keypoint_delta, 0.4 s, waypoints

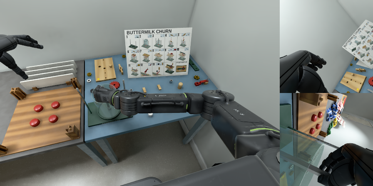R -168 469 381, -23 42 88, -97 -1 -25, 7, tips 12 30 105, 20 49 105, 5 49 105, -8 35 50, -18 34 45. L -315 245 312, 11 91 41, -25 42 -87, 81, tips 13 10 103, 18 -89 104, 3 -90 105, -11 -90 102, -24 -88 86. Base. Camera 657, 0 79 62, 100 0 0

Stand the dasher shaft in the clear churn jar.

R500502501507501501494501498t500497500i500504500m500504500r500500500l500500500 L500500500500500500500500500 B500500500
